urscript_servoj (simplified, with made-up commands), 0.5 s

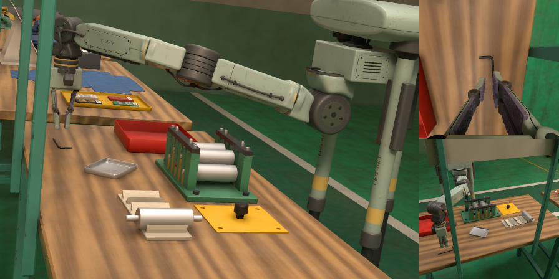R joints 4 104 100 39 73 95 -128, 858 -273 64, -1 0 -100, 100 -8 -1, 15. Torso joints 618. Base. Camera 1219 1563 474, -39 -90 -22, -92 37 13
servoj([0.0642, 1.8211, 1.7505, 0.6846, 1.2663, 1.6628, -2.2342])
rq_move(224)
set_torso([0.618])
set_base([0.000, 0.000, 0.0000])

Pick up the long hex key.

servoj([0.2451, 1.7750, 1.7850, 0.3822, 1.2987, 1.6822, -2.1892])
